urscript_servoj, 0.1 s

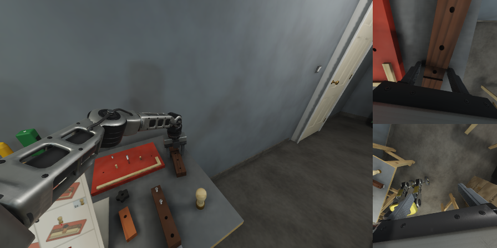R joints 11 138 4 86 137 -106 0, 301 -436 442, 0 0 -100, 0 -100 0, 110. L joints 88 21 -116 44 -71 70 -126, 597 232 16, 0 0 -100, 54 -84 0, 66. Torso joints 443. Base. Head 17 29. Camera 127 27 483, 84 26 -48, 29 -96 0
servoj([0.1882, 2.4008, 0.0615, 1.5001, 2.3982, -1.8520, -0.0031]) # right
rq_move(0) # right
servoj([1.5336, 0.3599, -2.0286, 0.7710, -1.2471, 1.2222, -2.2048]) # left
rq_move(103) # left
set_torso([0.443])
set_base([0.000, 0.000, 0.0000])
set_head([0.2978, 0.5030])

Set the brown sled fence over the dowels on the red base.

servoj([1.5352, 0.3613, -2.0292, 0.7745, -1.2470, 1.2213, -2.1986]) # left
set_base([0.000, 0.000, 0.0003])
